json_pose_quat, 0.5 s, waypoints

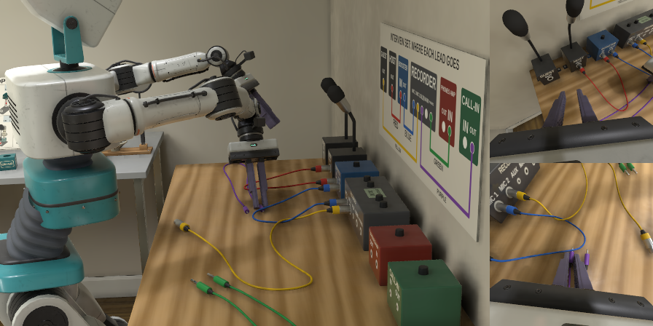R 496 -97 16, -13 -50 -86, -97 25 0, 12. L 684 189 154, 46 -45 -76, -70 -72 1, 29. Base. Camera -215 -1595 598, 39 88 -27, 91 -42 -4
{"right": {"position": [0.496, -0.097, 0.016], "rotation": [0.212, 0.591, -0.761, 0.165], "gripper": 0.012}, "left": {"position": [0.684, 0.189, 0.154], "rotation": [0.132, 0.871, -0.352, 0.317], "gripper": 0.029}, "base": [0.000, 0.000, 0.000]}

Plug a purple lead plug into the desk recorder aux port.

{"right": {"position": [0.499, -0.095, 0.019], "rotation": [0.184, 0.595, -0.769, 0.146], "gripper": 0.000}}
